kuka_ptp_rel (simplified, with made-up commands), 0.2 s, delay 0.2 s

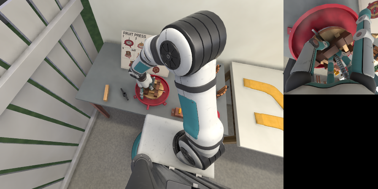R joints -46 30 121 -34 36 164, 419 255 99, 21 -26 -94, 0 -96 27, 23, tips 0 -20 146, 99 -32 141, 11 16 146, -11 15 146, -94 -30 144. Torso joints 679. Base. Camera 1 203 843, 41 10 -91, 24 -97 0

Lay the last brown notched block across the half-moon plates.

GRIP(26.4)
SET_thumb({thumb_x 0.0, thumb_y -1.5, thumb_z 0.0})
SET_index({index_x -2.4, index_y 0.7, index_z 1.5})
SET_middle({middle_x 1.0, middle_y 0.4, middle_z 0.0})
SET_ring({ring_x -1.2, ring_y 0.3, ring_z 0.1})
